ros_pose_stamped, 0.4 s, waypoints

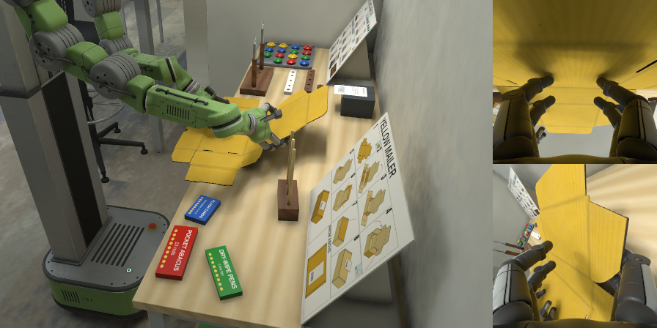R 688 -84 951, 41 77 -48, 42 -63 -65, 67, tips 19 -41 147, 18 42 146, -18 40 147, -18 -41 147. L 519 39 880, 75 -1 -66, 0 100 -1, 64, tips 18 40 147, 18 -40 147, -18 -40 147, -18 40 147. Base. Camera 800 -1158 1583, -15 80 -58, 98 19 2
right_pose: {position: {x: 0.6885, y: -0.0843, z: 0.9509}, orientation: {x: -0.855, y: -0.104, z: -0.290, w: 0.418}}
right_gripper: {position: 0.0670}
right_thumb: {thumb_x: 0.0186, thumb_y: -0.0409, thumb_z: 0.1466}
right_index: {index_x: 0.0184, index_y: 0.0421, index_z: 0.1465}
right_middle: {middle_x: -0.0184, middle_y: 0.0403, middle_z: 0.1468}
right_ring: {ring_x: -0.0184, ring_y: -0.0406, ring_z: 0.1467}
left_pose: {position: {x: 0.5185, y: 0.0388, z: 0.8798}, orientation: {x: -0.001, y: 0.911, z: -0.004, w: 0.412}}
left_gripper: {position: 0.0645}
left_thumb: {thumb_x: 0.0182, thumb_y: 0.0404, thumb_z: 0.1471}
left_index: {index_x: 0.0184, index_y: -0.0401, index_z: 0.1468}
left_middle: {middle_x: -0.0184, middle_y: -0.0404, middle_z: 0.1468}
left_ring: {ring_x: -0.0184, ring_y: 0.0405, ring_z: 0.1468}
base: {forward: 0.0000, left: 0.0000, turn_left: 0.000}

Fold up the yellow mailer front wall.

right_pose: {position: {x: 0.6579, y: -0.0874, z: 0.9668}, orientation: {x: -0.829, y: -0.309, z: -0.299, w: 0.358}}
right_gripper: {position: 0.0652}
right_thumb: {thumb_x: 0.0186, thumb_y: -0.0410, thumb_z: 0.1466}
right_index: {index_x: 0.0184, index_y: 0.0400, index_z: 0.1465}
right_middle: {middle_x: -0.0184, middle_y: 0.0374, middle_z: 0.1465}
right_ring: {ring_x: -0.0184, ring_y: -0.0409, ring_z: 0.1467}
left_pose: {position: {x: 0.5180, y: 0.0400, z: 0.8692}, orientation: {x: 0.002, y: 0.913, z: -0.002, w: 0.408}}
left_gripper: {position: 0.0702}
left_thumb: {thumb_x: 0.0200, thumb_y: 0.0404, thumb_z: 0.1471}
left_index: {index_x: 0.0184, index_y: -0.0460, index_z: 0.1478}
left_middle: {middle_x: -0.0184, middle_y: -0.0407, middle_z: 0.1468}
left_ring: {ring_x: -0.0184, ring_y: 0.0406, ring_z: 0.1468}
base: {forward: 0.0000, left: -0.0001, turn_left: 0.000}
